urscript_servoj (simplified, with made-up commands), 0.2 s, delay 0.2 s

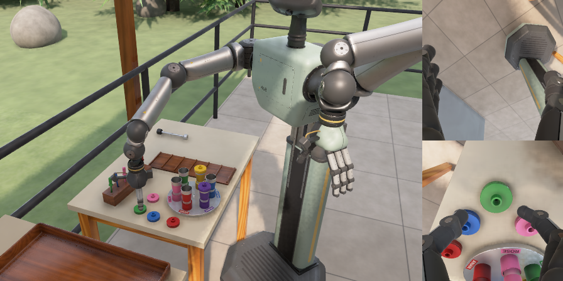R joints 85 9 -120 53 -63 14 -116, 643 -129 58, 0 -1 -100, -26 -97 1, 61, tips 0 -40 145, 23 102 130, 0 38 146, -23 102 129. L joints 15 136 -6 125 -70 43 -146, 336 448 438, 0 0 -100, 0 -100 0, 126, tips 0 76 145, 23 -74 147, 0 -74 147, -23 -74 147. Torso joints 795. Base. Camera 974 967 974, -44 -74 -50, -86 50 1
right: servoj([1.4919, 0.1503, -2.0910, 0.9195, -1.0942, 0.2406, -2.0310])
right: rq_move(132)
right: set_thumb([0.000, -0.040, 0.145])
right: set_index([0.023, 0.102, 0.130])
right: set_middle([0.000, 0.038, 0.146])
right: set_ring([-0.023, 0.102, 0.129])
left: servoj([0.2653, 2.3814, -0.1107, 2.1883, -1.2183, 0.7453, -2.5448])
left: rq_move(0)
left: set_thumb([0.000, 0.076, 0.145])
left: set_index([0.023, -0.074, 0.147])
left: set_middle([0.000, -0.074, 0.147])
left: set_ring([-0.023, -0.074, 0.147])
set_torso([0.795])
set_base([0.000, 0.000, 0.0000])

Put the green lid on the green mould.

right: servoj([1.4543, 0.1334, -2.1093, 0.8660, -1.0652, 0.2462, -2.0507])
right: rq_move(131)
right: set_ring([-0.023, 0.102, 0.130])
left: servoj([0.2643, 2.3814, -0.1103, 2.1877, -1.2181, 0.7455, -2.5448])
set_base([0.000, 0.000, -0.0003])
